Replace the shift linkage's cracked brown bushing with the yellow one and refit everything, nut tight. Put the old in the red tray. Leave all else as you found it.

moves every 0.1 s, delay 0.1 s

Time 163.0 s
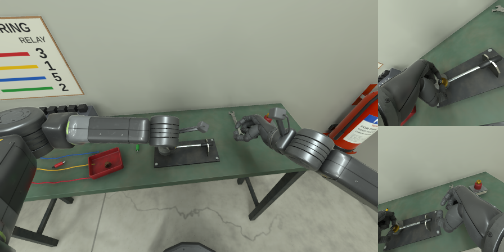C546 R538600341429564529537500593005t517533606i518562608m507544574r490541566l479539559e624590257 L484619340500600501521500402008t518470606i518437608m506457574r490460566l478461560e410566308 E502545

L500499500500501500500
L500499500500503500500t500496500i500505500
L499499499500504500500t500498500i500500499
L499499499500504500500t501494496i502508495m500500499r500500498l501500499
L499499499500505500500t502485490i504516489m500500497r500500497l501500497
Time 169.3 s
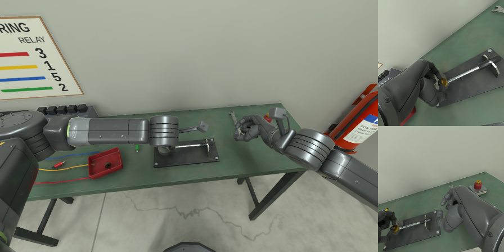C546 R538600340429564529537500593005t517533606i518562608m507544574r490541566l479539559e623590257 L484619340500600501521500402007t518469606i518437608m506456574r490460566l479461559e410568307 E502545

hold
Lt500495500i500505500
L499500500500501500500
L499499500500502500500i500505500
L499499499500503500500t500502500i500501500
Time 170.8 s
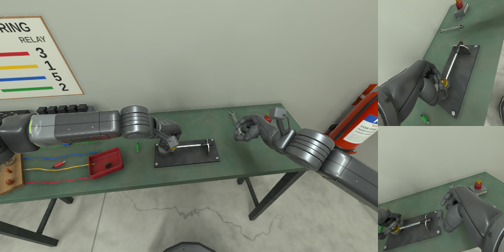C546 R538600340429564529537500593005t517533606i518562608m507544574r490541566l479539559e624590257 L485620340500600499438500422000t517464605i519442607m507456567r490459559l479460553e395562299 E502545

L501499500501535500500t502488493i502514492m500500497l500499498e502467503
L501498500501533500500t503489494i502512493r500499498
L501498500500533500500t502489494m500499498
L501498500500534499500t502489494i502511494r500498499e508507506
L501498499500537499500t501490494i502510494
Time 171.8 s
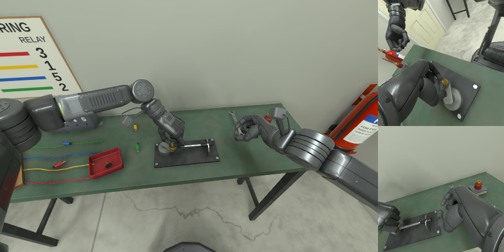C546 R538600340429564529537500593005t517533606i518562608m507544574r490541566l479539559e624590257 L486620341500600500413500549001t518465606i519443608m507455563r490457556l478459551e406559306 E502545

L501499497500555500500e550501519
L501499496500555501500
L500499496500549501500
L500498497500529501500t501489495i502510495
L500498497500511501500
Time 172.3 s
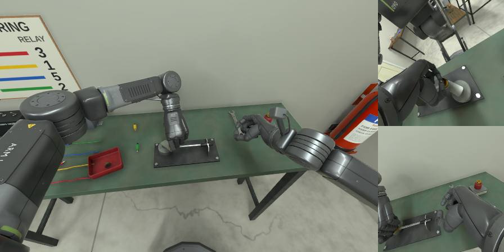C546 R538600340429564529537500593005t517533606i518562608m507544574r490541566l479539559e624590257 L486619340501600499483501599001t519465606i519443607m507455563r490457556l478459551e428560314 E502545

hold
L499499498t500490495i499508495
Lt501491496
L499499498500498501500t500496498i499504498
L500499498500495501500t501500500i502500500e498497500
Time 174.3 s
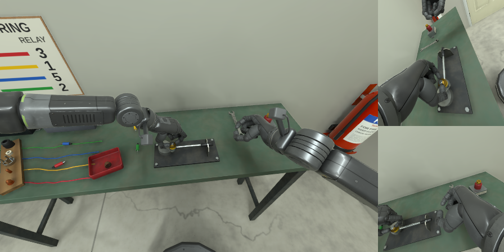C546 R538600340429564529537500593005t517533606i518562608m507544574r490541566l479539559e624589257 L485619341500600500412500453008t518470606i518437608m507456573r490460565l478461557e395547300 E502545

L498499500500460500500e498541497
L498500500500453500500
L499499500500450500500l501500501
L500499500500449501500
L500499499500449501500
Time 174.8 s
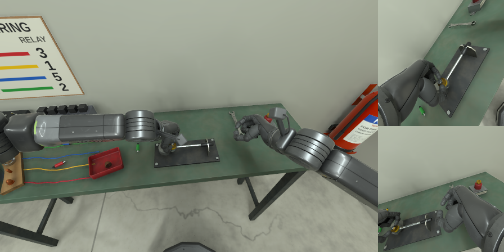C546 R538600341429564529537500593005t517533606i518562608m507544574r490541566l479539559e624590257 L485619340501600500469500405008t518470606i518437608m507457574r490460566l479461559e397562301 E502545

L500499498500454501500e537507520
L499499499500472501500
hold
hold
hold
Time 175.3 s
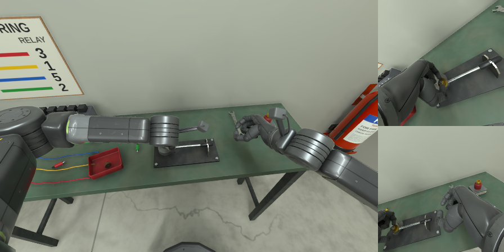C546 R538600340429564529537500593005t517533606i518562608m507544574r490541566l479539559e623590257 L484619340500600500521500402008t518470606i518437608m507457574r490460566l479461559e410565308 E502545

hold
Lt499496500i500504500
L499500499500501500500t500495500i501505500
L499500499500503500500i501505500
L499499499500504500500t500497500
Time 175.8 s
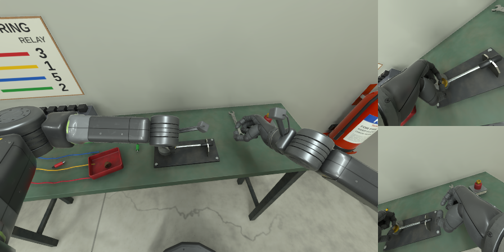C546 R538600340429564529537500593005t517533606i518562608m507544574r490541566l479539559e624590257 L484619340500600500520500402003t518467607i518440608m507457574r490460566l479461559e410565308 E502545

L499499499500504500500t500498498i500505497
L499499499500504500500t501489493i502513492m500500497r500499498l500500498
L500499499501507500500t502481487i504520486r500500497e494495498
L500499499501512500500t503481488i505520486m500500497l500500497
L500498500500527499500t503480489i504520487m500500497r500500497
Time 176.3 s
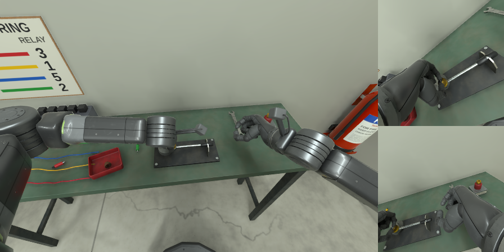C546 R538600340429564529537500593005t517533606i518562608m507544574r490541566l479539559e624590257 L484620340500600501510501400000t517465605i518443607m507457571r490460564l479461557e408564307 E502545

L500498500500543499500t503482490i504518488m500500497r500500497l501499498
L500499500500552500500t503484491i504517490m500500497l501499498e465487480
L500499500501553500500t503486492i503515491m500500497r500500497l500499498e475479485
L501499500501547499500t503488494i503513493m500500497l500500498
L501499500500540499500t502490495i502511494m500500497r499500497l500500498
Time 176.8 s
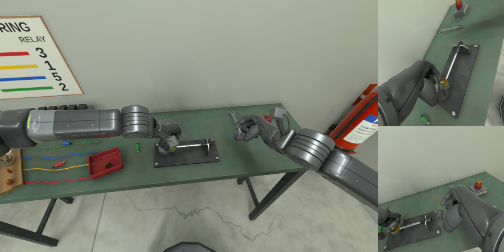C546 R538600340429564529537500593005t517533606i518562608m507544574r490541566l479539559e624590257 L485619341500600500437500422000t517465606i518443608m507457567r491460560l479459554e396558300 E502545

L501499499500537499500t502491495i502510494m500500497r499499498l500500498
L501499499501536500500t502492496i502509495m500499498
L501499499501536500500t502493496i502508495r500499499l500499499
L501499499500536499500t501493497m500499499r500499499l500499499e510506507
L501499499500539499500i501507496
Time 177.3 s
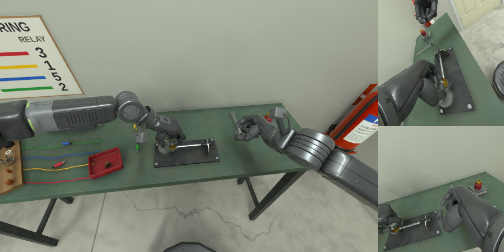C546 R538600340429564529537500593005t517533606i518562608m507544574r490541566l479539559e624590257 L485619341500600500403500477001t518466606i519443608m507456563r490459557l478459552e395555299 E502545

L501499498501544500500r500499499
L501499498501549500500i501508496r500499499e529513517
L501499498500551500500
L501499498500553500500
L501499497500555500500e549501520
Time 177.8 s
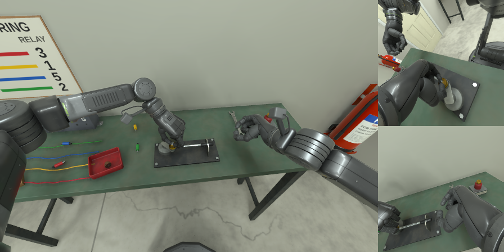C546 R538600340429564529537500593005t517533606i518562608m507544574r490541566l479539559e624590257 L485619340500600500417500555001t518466606i518443608m507455563r490458556l478458551e407561307 E502545

L501499497500555500500
L500499497501554500500
L500499497501541500500t500494497i501506496r500499500e536496509
L500499498500521501500
Li501505497
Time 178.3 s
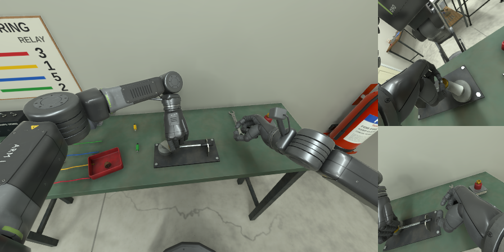C546 R538600340429564529537500593005t517533606i518562608m507544574r490541566l479539559e624590257 L485619340501600499485501599002t519466606i518443608m507455563r490457556l478458551e429561314 E502545

Lt499495498
hold
L499499499500500500500t499494497
hold
hold
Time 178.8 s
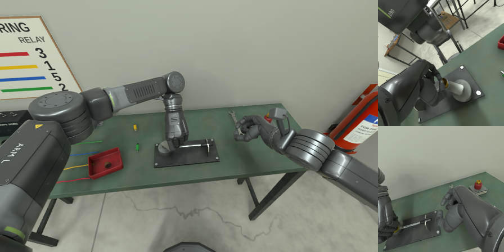C546 R538600340429564529537500593005t517533606i518562608m507544574r490541566l479539559e624590257 L486619340501600497488503599002t518466606i518443608m507455563r490457556l478458551e432561314 E502545

hold
L500499498502497501500t500495498i501505497
L500499498502492501500t500498499i500502499
L500499499502483501500t500501500i500499500
L500499499501472501500t500501500
L499500500500461500500t500502500i500498500e466502491
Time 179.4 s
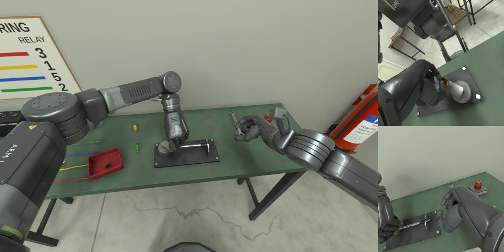C546 R538600340429564529537500593005t517533606i518562608m507544574r490541566l479539559e624590257 L486619340500600499472501596003t518467607i518442609m507455563r490457556l478458551e429561314 E502545

L499500500500453500500t500502500i500497500
L498500500500449500500t500504500i499496500
L497499500500447500500t500504500e451496479
L497499500500447500500t501503499
L497499500501448500500t501500499i500498500
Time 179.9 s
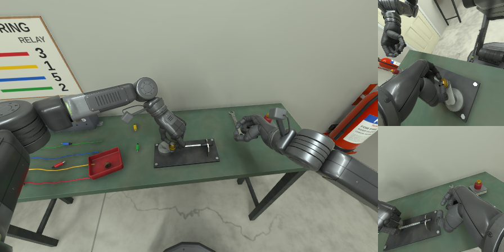C546 R538600340429564529537500593005t517533606i518562608m507544574r490541566l479539559e624590257 L486619340500600499409500542010t518472607i518438608m507455563r490457556l478458551e409561307 E502545

L498499500501454499500t500497500i500499500e471482483
L499499500501460499500t500497500
L499499499500463500500e490473493
L499499498500465500500i500499500m500501503r500501502l500501501
L499499498500467500500e493496495
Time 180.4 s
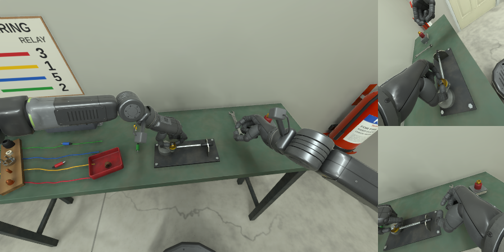C546 R538600341429564529537500593005t517533606i518562608m507544574r490541566l479539559e624590257 L485620341500600500405500468009t518470606i518437608m507455563r490457556l478458551e396552300 E502545

L499500498499467500500m500501506r500502503l500501501e494520496
L498500500499461500500t499500500m500500506r500503504l501501505e496537496
L498499501500456500500m500500506l501501505
L498499500501451500500r500501503
L499499499501449500500
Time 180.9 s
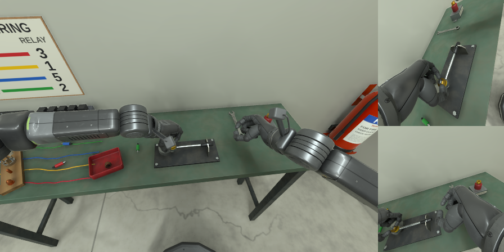C546 R538600341429564529537500593005t517533606i518562608m507544574r490541566l479539559e624590257 L485620340500600499446499416008t518470606i518437608m507457571r490461561l479460556e395560299 E502545

L500499499501448500500r500499501l500500501
L500499499500449501500r500500502l500500501e541508523
L500500499500465501500m500500501l500500502
L499499500500484501500r500500502
Lm500500502
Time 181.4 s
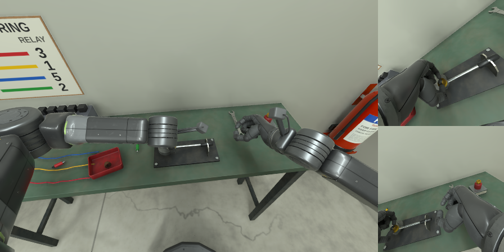C546 R538600340429564529537500593005t517533606i518562608m507544574r490541566l479539559e623590257 L484619340501600501519501402008t518470606i518436608m507457573r490460564l478460558e409565307 E502545

Lr500500502
Lr500500501
Lt500496500i500505500
Lt500495500
L500499499500501500500i501505500
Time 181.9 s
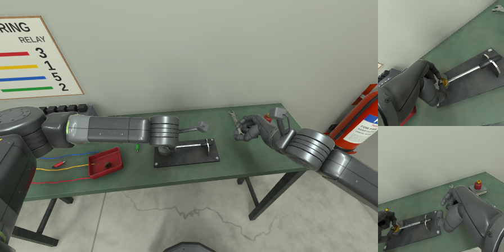C546 R538600340429564529537500593005t517533606i518562608m507544574r490541566l479539559e624590257 L484619340500600500520500402005t518468606i518439608m507457574r490460566l478460559e410565308 E502545

L499499499500503500500
L499500499500504500500t501496497i502507496m499500499
L499500499500504500500t502487492i503515490m500500497r500499498l500500498
L500499499500505500500t503480486i505521484r500500497
L500499499500508500500t502480488i504520486m500500497l501500497e494495498
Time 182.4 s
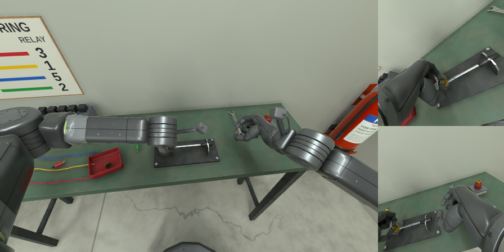C546 R538600340429564529537500593005t517533606i518562608m507544574r490541566l479539559e624590257 L484619340500600500515500401001t518465606i519441608m506456572r490460564l478460558e409565307 E502545

L500499499500516500500i505521486m500500497r500500497
L500499500500532500500i504520487m500500497r500500497l501499498
L501499500500547500500t502483490i504518489m500500497l500499498e466488481
L501499499500553499500t501485491i503517490m500500497r500500497l500500498
L501499499500551499500i503516491m500500497l500500498e477478486
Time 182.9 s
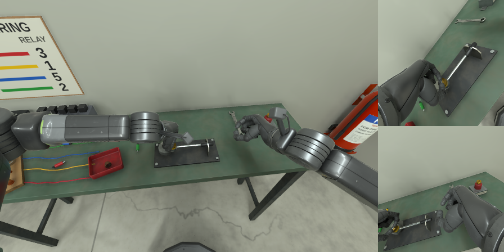C546 R538600341429564529537500593005t517533606i518562608m507544574r490541566l479539559e624590257 L485620341500600500463500407000t518465606i518442608m507456568r491460560l479460555e400562302 E502545

L501499499500545499500t501487492i503515491m500500497r500499497l500499498
L501499499500539500500t501488493i502514492m500500497l500499498
L501499499500536500500t501489493i502513493m500499498l500499498
L501499499501535500500i502512493r499499499
L501499498500535500500t501489494m500499499
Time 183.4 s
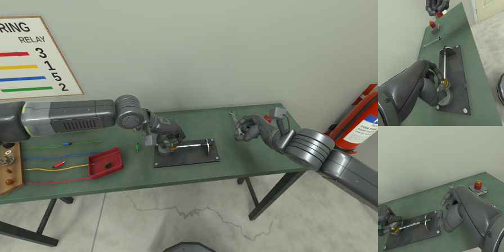C546 R538600340429564529537500593005t517533606i518562608m507544574r490541566l479539559e624590257 L485620341500600500410500456001t518465606i522443608m507456563r491459557l478459552e394554299 E502545

L501498498500537500500t501491495i499509495r499499499e510509507
L501498499500541500500t501493496i501507496r500499499
L501499499501545500500t501493496r500498499
L501499498501549499500e533511519
L501499498501553500500i501506496
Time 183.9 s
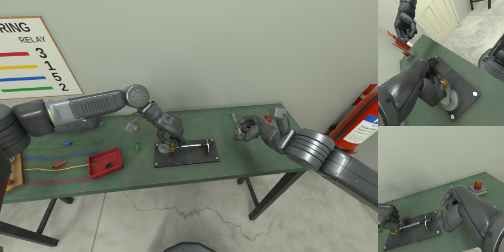C546 R538600340429564529537500593005t517533606i518562608m507544574r490541566l479539559e624590257 L485620341500600499403501526001t518466606i518443608m507455563r490457556l478458551e401560303 E502545

L501499497501555500500
L501499497501554500500e548500519
L501499497501554500500i502507496
L501499497501552500500
L500499497501535501500t500491496i502508496
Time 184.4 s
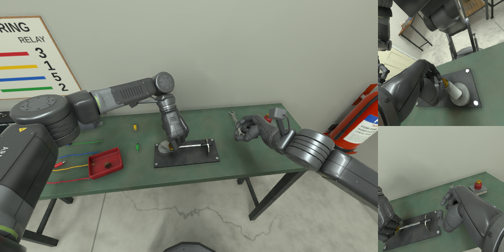C546 R538600340429564529537500593005t517533606i518562608m507544574r490541566l479539559e624590257 L486620340501600499465502594002t519466606i519443608m507455563r490457556l478458551e424561313 E502545

L500499498501516501500t500490495i501509495
L499499498
hold
hold
L499499499500500500500
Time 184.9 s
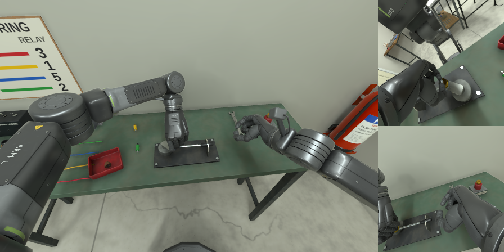C546 R538600340429564529537500593005t517533606i518562608m507544574r490541566l479539559e624590257 L486620340500600498487502599002t518466606i519443608m507455563r490457556l478458551e431561314 E502545

hold
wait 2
L499499499500500500500
hold
hold
Lt500491495i501508496
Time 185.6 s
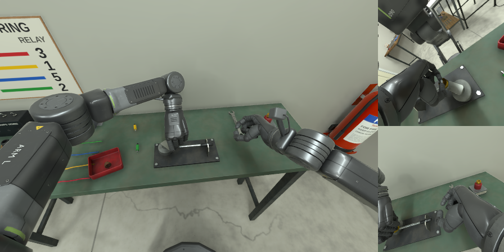C546 R538600340429564529537500593005t517533606i518562608m507544574r490541566l479539559e624590257 L485620340501600497488503599002t518466606i519443608m507455563r490457556l478458551e431562314 E502545

Lt500493497i501506497
L500499499501497501500t500498499i500502499
L500499498502492501500t500501500i500499500
L500499499502483501500t500501500i500499500
L500499499501472500500t500502500i500498500
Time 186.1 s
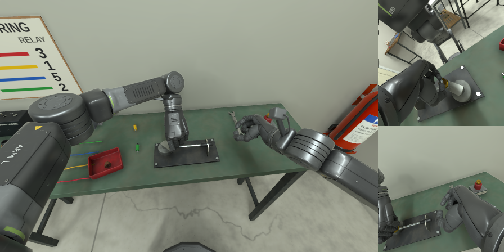C546 R538600340429564529537500593005t517533606i518562608m507544574r490541566l479539559e624590257 L485619340500600499483501599003t518467607i518443608m507455563r490457556l478458551e430562314 E502545

L499500500500461500500t500503500i500497500e466502491
L498500500500453500500t500504500i500496500
L498499500500449500500
L497499500500448499500t501502499e453498480
L497499501500448499500
